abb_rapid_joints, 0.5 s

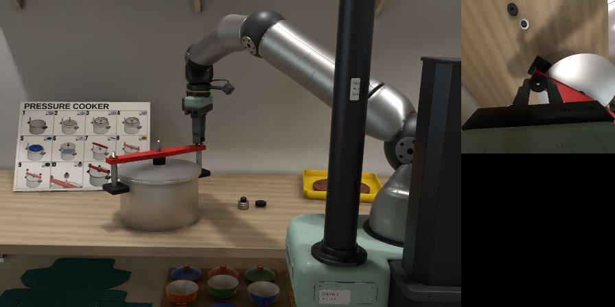R joints -57 56 -38 59 32 74 128, 563 424 208, 1 0 -100, -97 25 -1, 30. Torso joints 581. Base. Camera -830 323 498, 97 1 -23, 1 -100 2
MoveAbsJ [-56.5,56.3,-38.2,58.6,32.2,74.1,127.5], vmax, fine, tool0;
g_MoveTo 30.1;
Set_torso [581.0];
Set_base [0.0,0.0,0.0];

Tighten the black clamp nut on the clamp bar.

MoveAbsJ [-56.3,56.3,-37.7,58.4,31.6,74.4,125.5], vmax, fine, tool0;
g_MoveTo 40.1;
Set_base [-0.1,0.0,0.0];
